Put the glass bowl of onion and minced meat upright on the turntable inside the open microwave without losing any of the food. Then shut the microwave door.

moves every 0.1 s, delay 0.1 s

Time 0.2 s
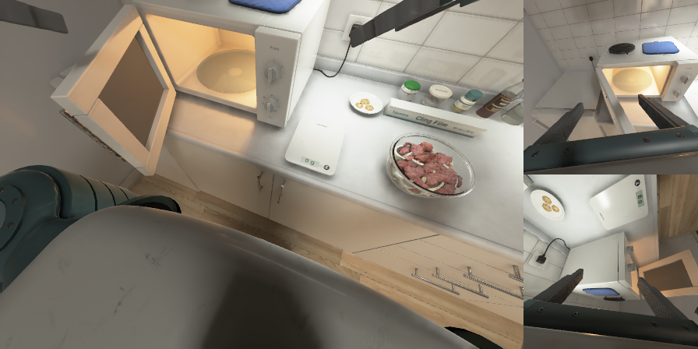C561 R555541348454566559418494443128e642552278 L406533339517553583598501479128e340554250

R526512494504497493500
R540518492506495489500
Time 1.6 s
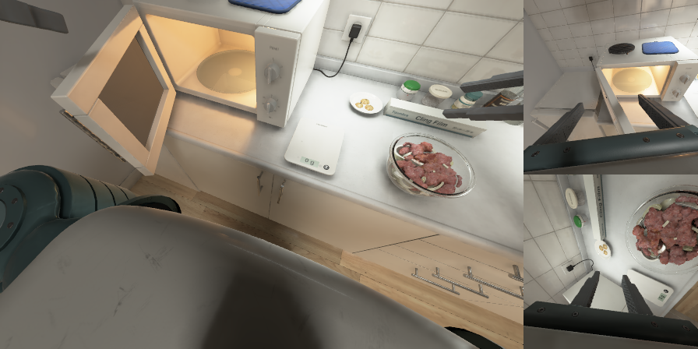C561 R613569332480567571455558432052e662567224 L406532339517553583598501479128e340554251

R546526466511490478500
R542525465510491478500
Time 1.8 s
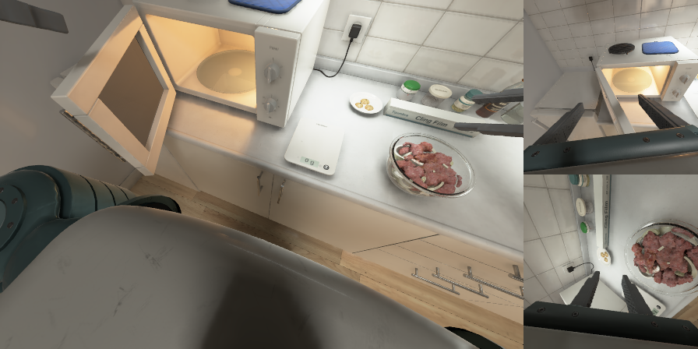C561 R621574327484565574465567434052e663566210 L406532339517553583598501479128e340554251

R537524463510491478500
R533523462510491478500
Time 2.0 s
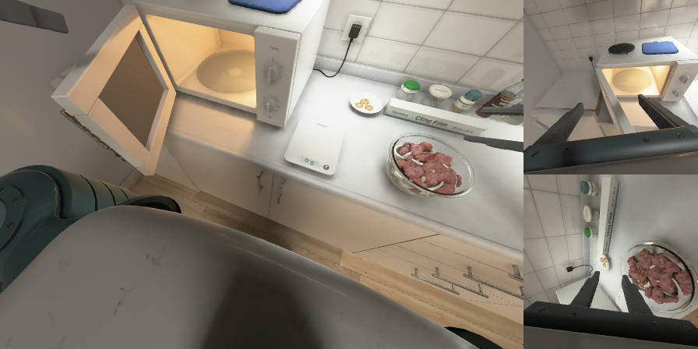C561 R630579321489561578480576438052e661559190 L406532339517553583598501479128e340554251

R529522460510490478500
R525520459510490478500e475433438
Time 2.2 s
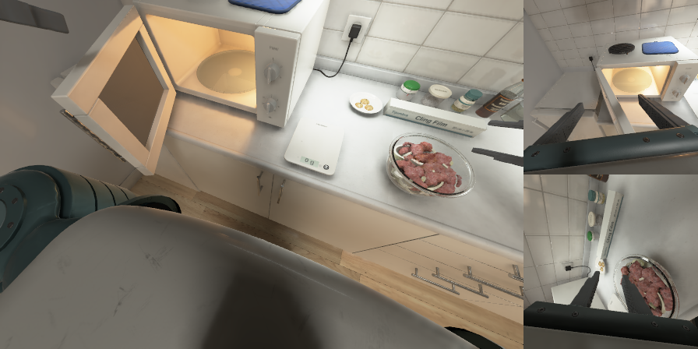C561 R633582316491559580489579440052e660554183 L406532339517553583598501479128e340554251

R522521459510490478500
R519523459511491478500
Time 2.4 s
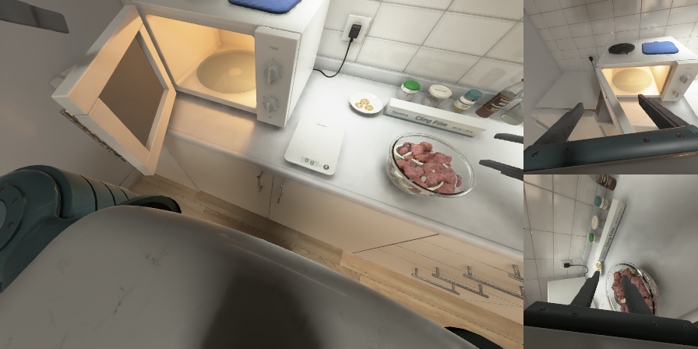C561 R639586308495555584506584446052e654539169 L406532339517553583598501479128e340554251

R515528461510491480500
R509533465509492483500
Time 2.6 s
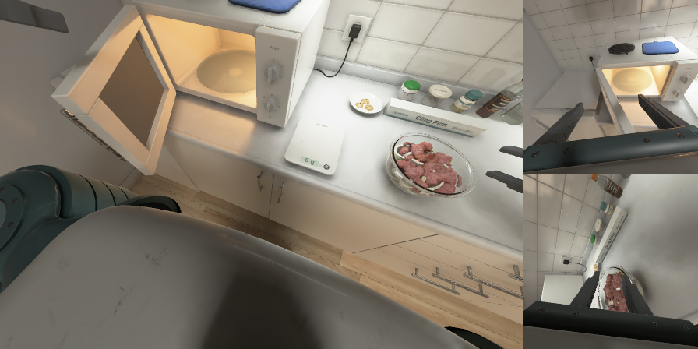C561 R641589304497551586516585450052e652535166 L406532339517553583598501479128e340554251

R503535473506493487500
R497533484504495492500
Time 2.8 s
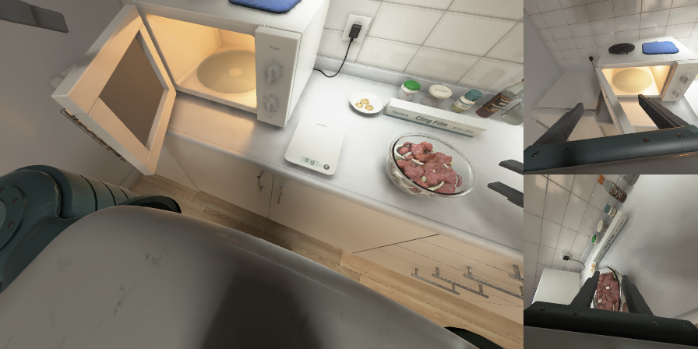C561 R643594298498547588526586455052e649533160 L406532339517553583598501479128e340554251

R495526493
R495516498500499498500
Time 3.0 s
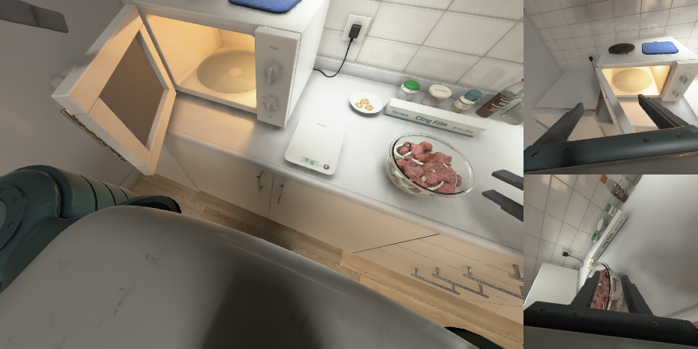C561 R642599296497545589531585458052e648537157 L406532339517553583598501479128e340554252

R497508500
hold
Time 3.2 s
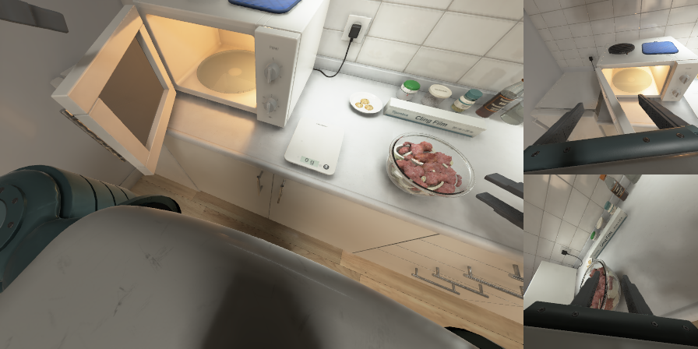C561 R641602296497545589532585458052e648540157 L406532339517553583598501479128e340554251

hold
hold
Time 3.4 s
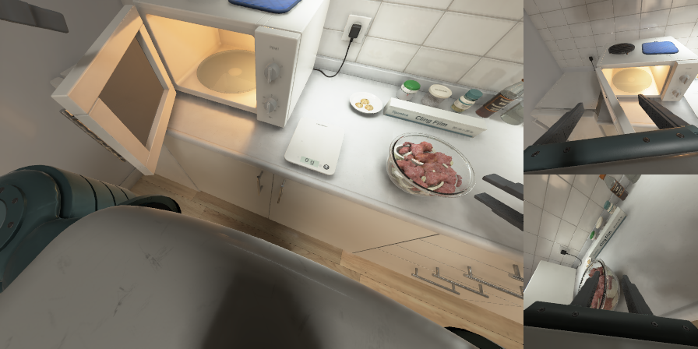C561 R641602296497545589532585458052e648541157 L406532339517553583598501479128e340554251

R499502503500501500500
R497504507500503500500
R495507515500505500500
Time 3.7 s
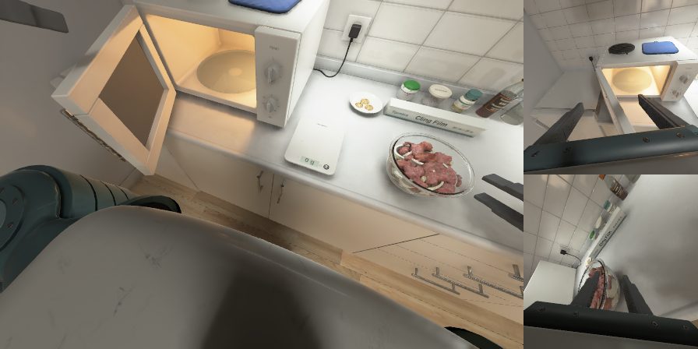C561 R641602296497545589532585458052e648541157 L406532339517553583598501479128e340554251

R494509521500506500500
R494512526500506500500
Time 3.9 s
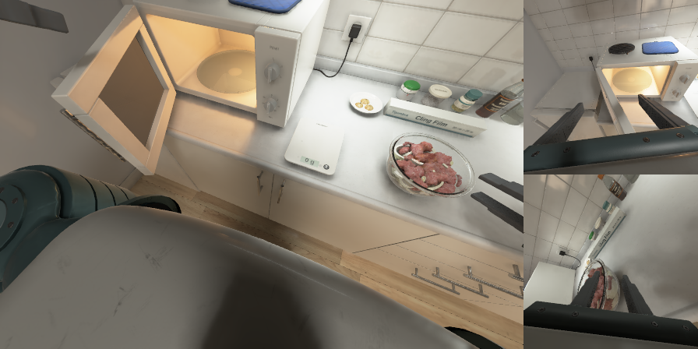C561 R641604298500545589531585457052e650546160 L406532339517553583598501479128e340554252

R495513528500505500500
R497510524
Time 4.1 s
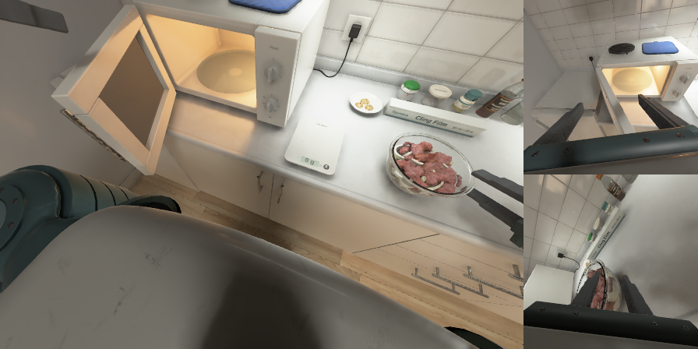C561 R640605302502545589529585456052e651548162 L406532339517553583598501479128e340554252

R499507517
R500505512
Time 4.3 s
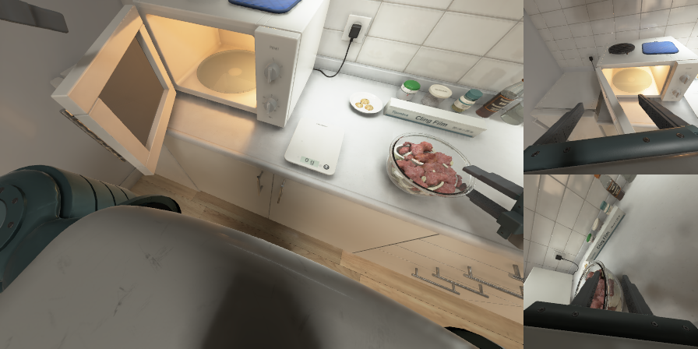C561 R639607306504546589528585455052e654550167 L406532339517553583598501479128e340554251

R500504509
R500504508
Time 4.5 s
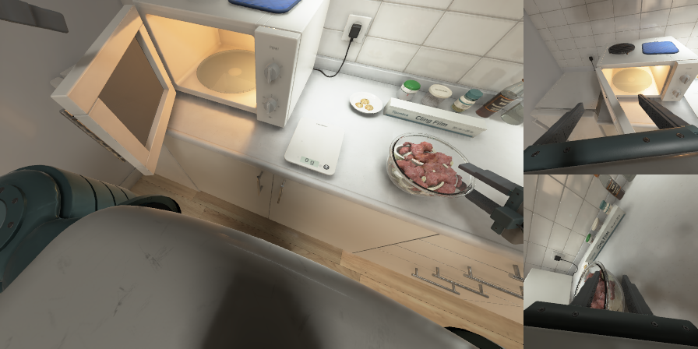C561 R639608308504546589528585455052e655551170 L406532339517553583598501479128e340554251

R500504508
R500504509
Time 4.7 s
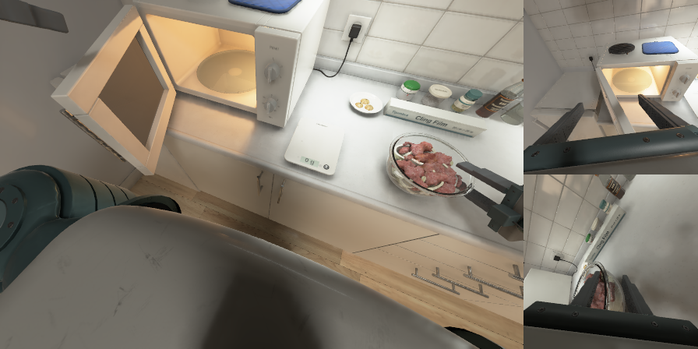C561 R639609310504546589528585455052e656552172 L406532339517553583598501479128e340554251

R500503508
R500502505
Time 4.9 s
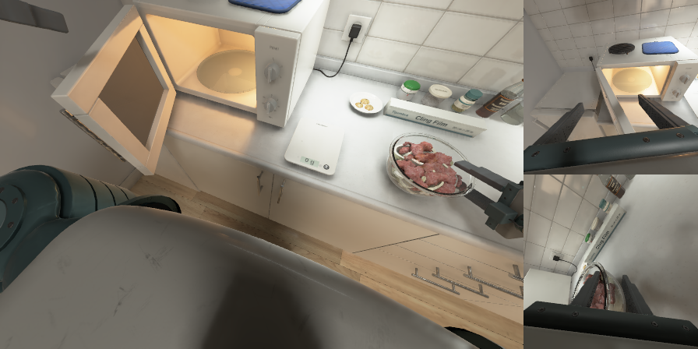C561 R639610311504546589528585455052e657553173 L406532339517553583598501479128e340554251

hold
hold
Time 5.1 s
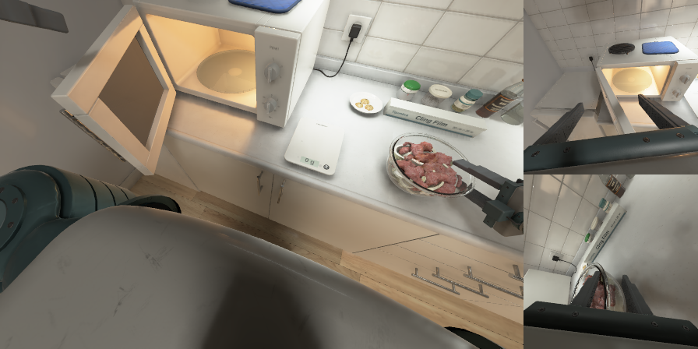C561 R640610312504546589528585455052e657553174 L406532339517553583598501479128e340554251

R500500500500501500495e500501501
Re500501501
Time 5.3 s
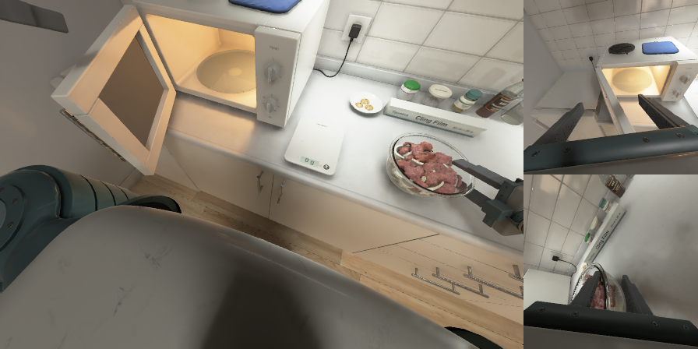C561 R640610312504546589528585455052e657553175 L406532339517553583598501479128e340554251

Re500500500
Re499499500
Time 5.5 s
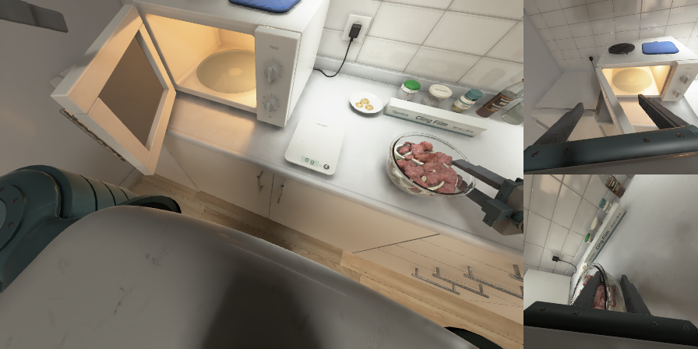C561 R640610312505546589528585455047e657553175 L406532339517553583598501479128e340553252

Re500499501
hold
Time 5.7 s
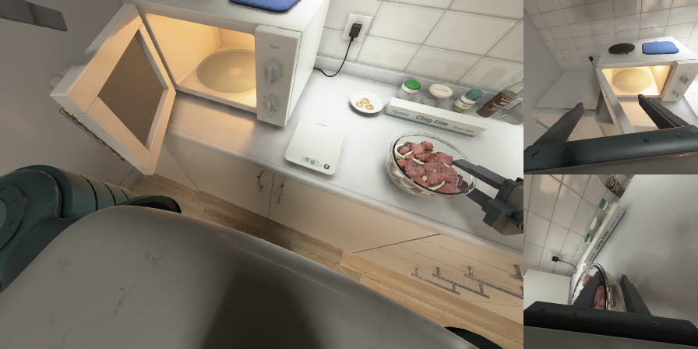C561 R640610312505546589528585454047e657553175 L406532339517553583598501479128e340553252

hold
Re500499501
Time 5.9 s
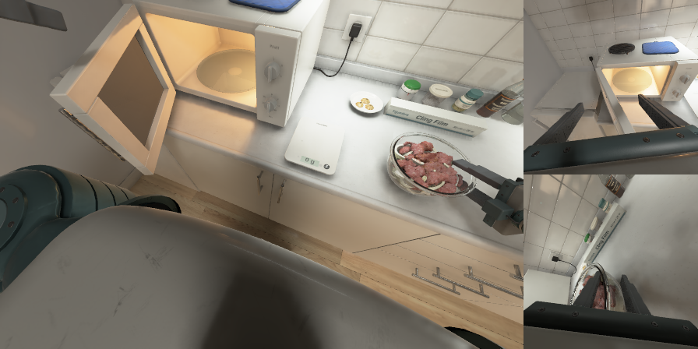C561 R640610312505546589528585454047e657553175 L406532339517553583598501479128e340553252

R500500499501500499488
hold
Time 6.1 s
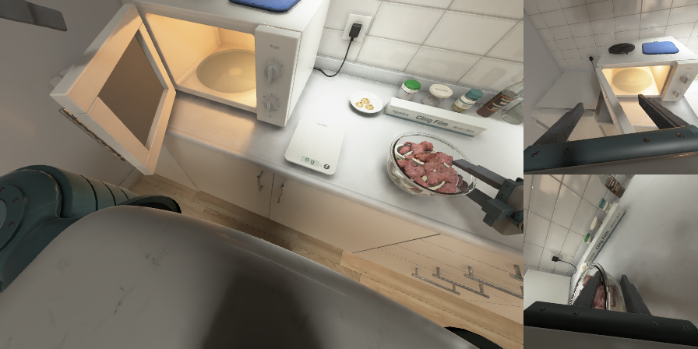C561 R639610312505546589528585455043e657553175 L406532339517553583598501479128e340553252

R500499500501500500500
hold
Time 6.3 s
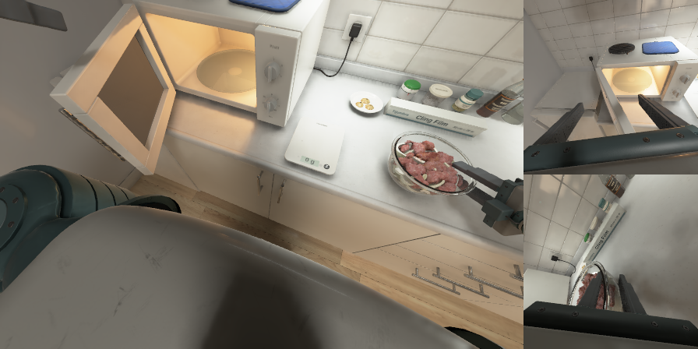C561 R640610312505546588529584454037e657553175 L406532339517553583598501479128e340553252

R500498500
R500496501
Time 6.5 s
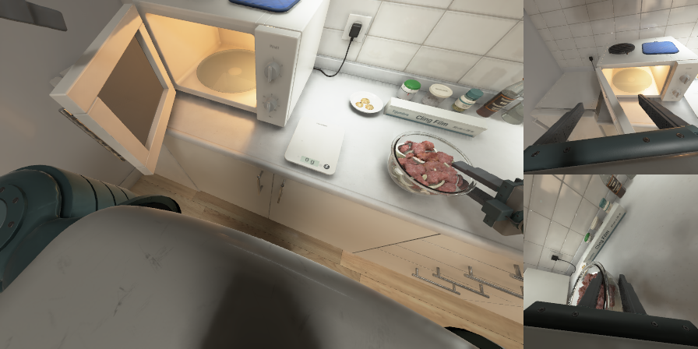C561 R640610312505546589530584455037e657553175 L406532339517553583598501479128e340553252

R499492501e499499500
R498486501e499499498
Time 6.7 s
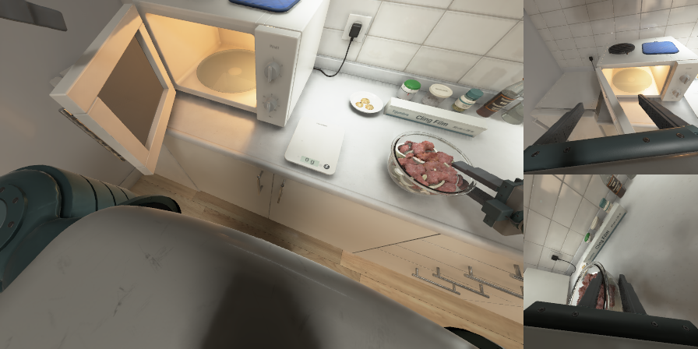C561 R640610312505546589530584455037e657553175 L406532339517553583598501479128e340553252

R497480502e498498497
R493476502502499502500
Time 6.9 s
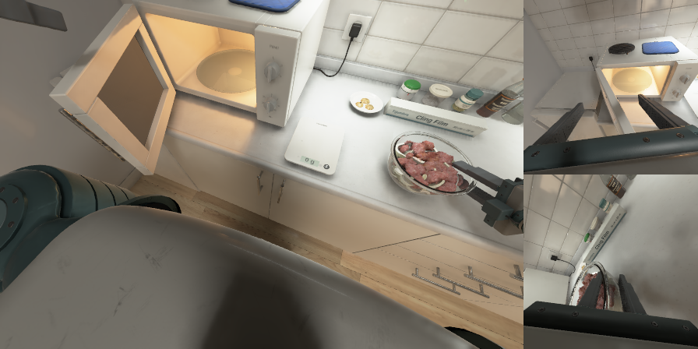C561 R640610312506547588530583454038e657553175 L406532339517553583598501479128e340553252

R491475501502498503500
R491475500503497504500
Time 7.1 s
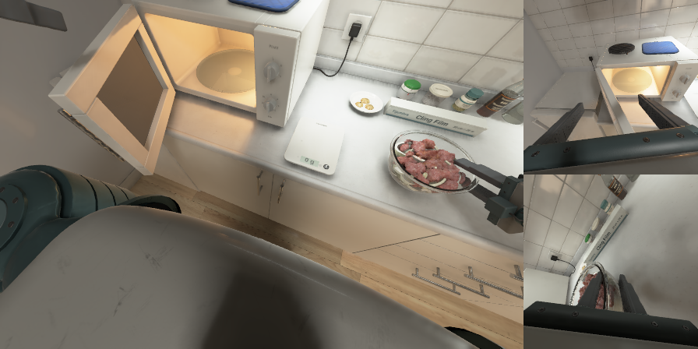C561 R639607313506548588531582453038e657553175 L406532339517553583598501479128e340553251

R493479499
R495485499
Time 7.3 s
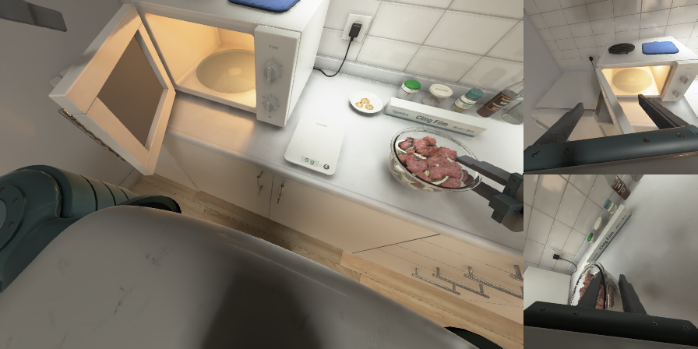C561 R638603313504547588532583454038e657552174 L406532339517553583598501479128e340553251

hold
hold
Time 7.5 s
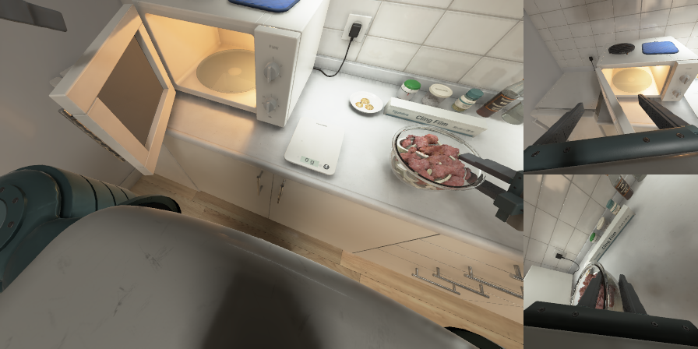C561 R637602313504547588533583454038e657552174 L406532339517553583598501479128e340553251

hold
hold
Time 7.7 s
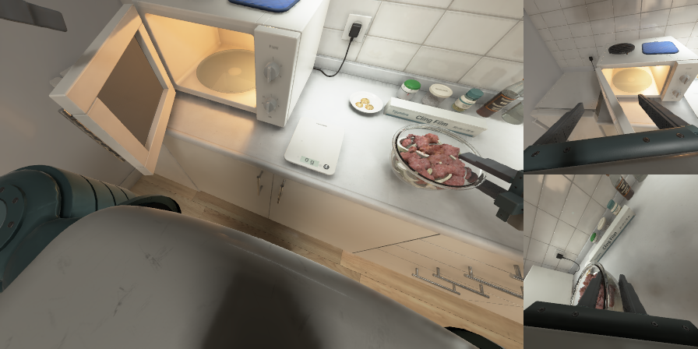C561 R637602313504547588533583455038e657552174 L406532339517553583598501479128e340553251

hold
hold
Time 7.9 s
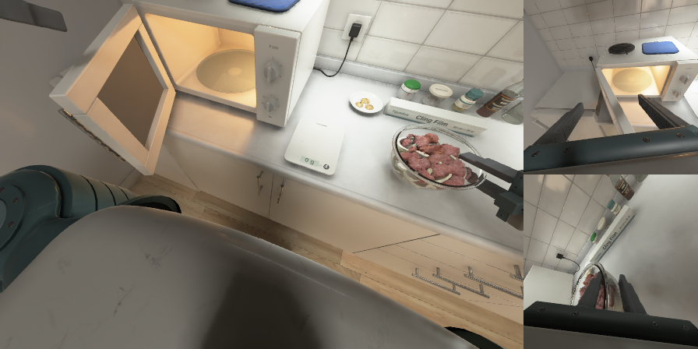C561 R637602313504547588533583455038e657552174 L406532339517553583598501479128e340553251

R497494498
hold
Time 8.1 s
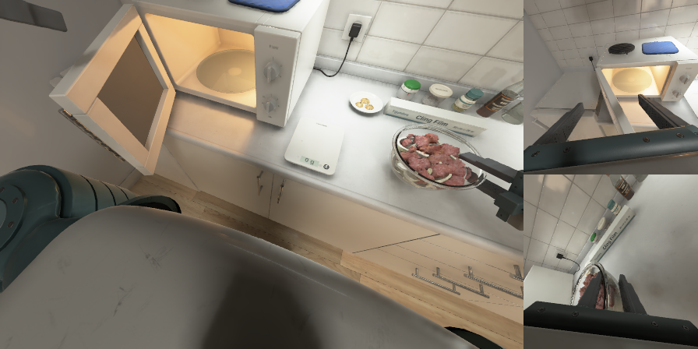C561 R637602313504547588533583455038e657552174 L406532339517553583598501479128e340553251

hold
hold
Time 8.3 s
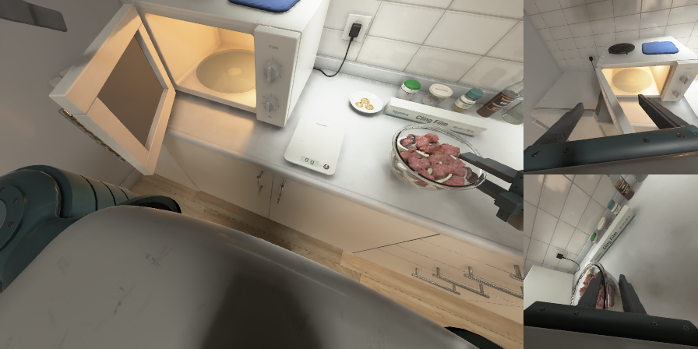C561 R637601313504547588533583455038e657552174 L406532339517553583598501479128e340553251

hold
R494495500502498504500
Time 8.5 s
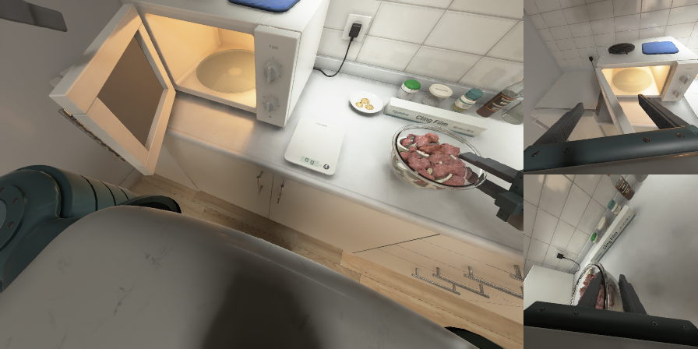C561 R637601313504547588533583455038e657552174 L406532339517553583598501479128e340553251

R488494502502496504500
R478492506502494504500
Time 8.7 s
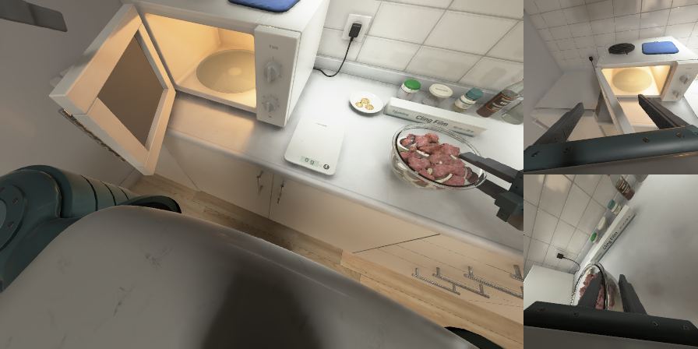C561 R636601313503547588533583455038e657552174 L406532339517553583598501479128e340553251

R470490509502492505500
R459488512503489506500
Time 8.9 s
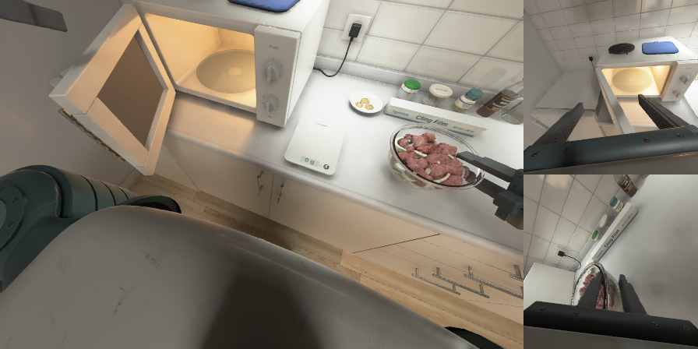C561 R633601314500547588535583456038e657552176 L406532339517553583598501479128e340553251

R451487515503486507500
R440486518503483506500
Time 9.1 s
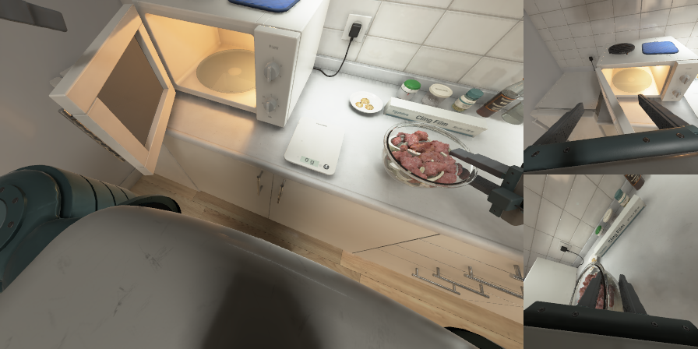C561 R629600316496547588536583458038e658552177 L406532339517553583598501479128e340553251

R433485520502481506500
R427487521502480505500
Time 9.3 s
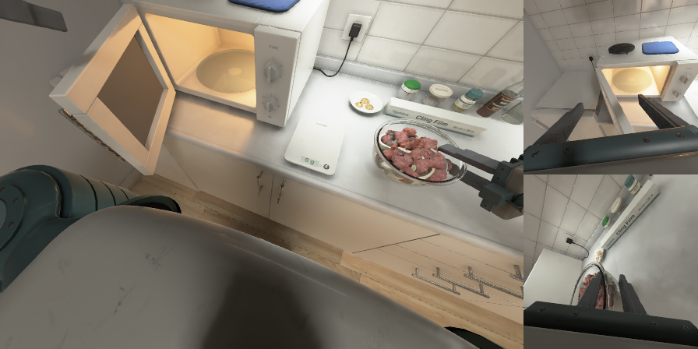C561 R621599319488546588538584461038e659552182 L406532339517553583598501479128e340553251

R425488521502480505500e510495558
R424490520502480505500e509493563
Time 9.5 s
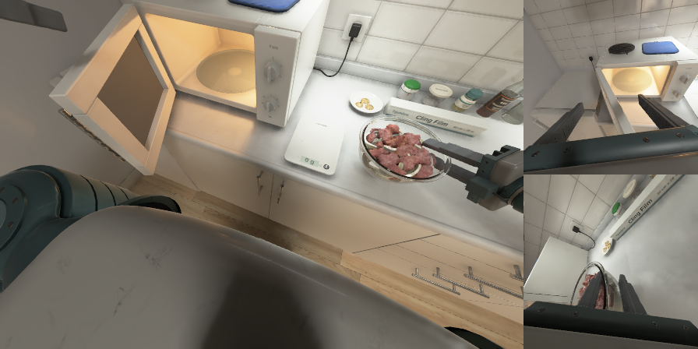C561 R610597323478545586542584466038e661552189 L406532339517553583598501479128e340553251

R424491518501481504500e506493567
R424492517500481504500e503497569
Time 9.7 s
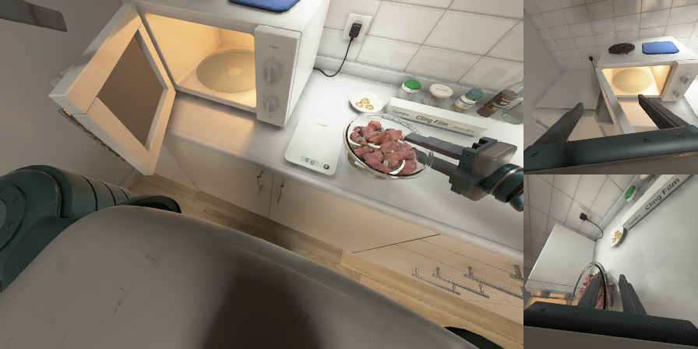C561 R598596326469545584545585471038e663551199 L406532339517553583598501479128e340553251

R424493516500483504500e499500572 L499499498
R423493515500484505500e495502573
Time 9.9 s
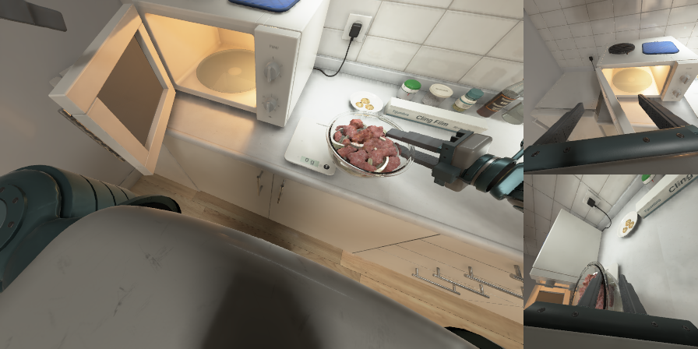C561 R586595330461545580548585476038e664550210 L406532339517553583598501479128e340553251

R423493514500485505500e491503574
R423493512500487505500e486508575 Le501500502
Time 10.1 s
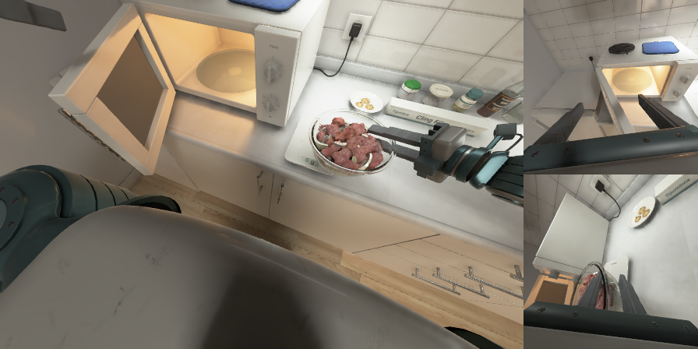C561 R572594334453545576550585482038e663550227 L406532339517553583598501479128e340553251

R424493511500488504500
R425493510499490504500
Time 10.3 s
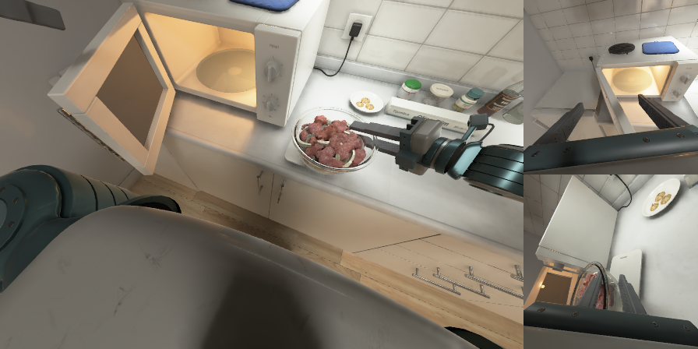C561 R560594336447544572551585485038e661551239 L406531339517553583598501479128e340553251

R425493509499492504500
R425494509
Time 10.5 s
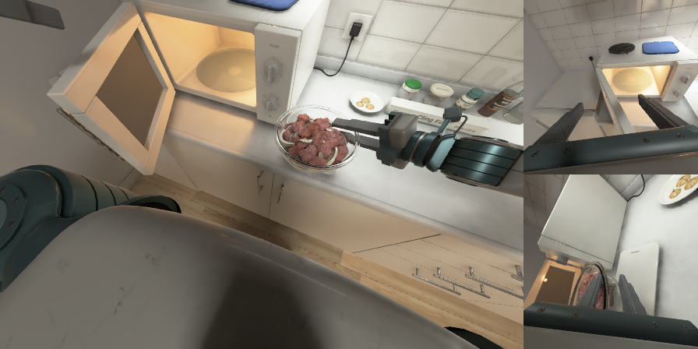C561 R548593338444545570552584488038e657553251 L406531339517553583598501479128e340553251

R426494509499497505500
R427494510499500505500
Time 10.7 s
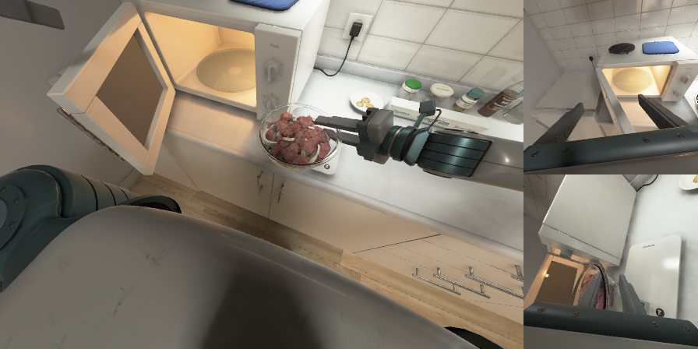C561 R536593340442545568553584489038e651557264 L406531339517553583598501479128e340553251

R428494512499503505500
R429494515499507505500
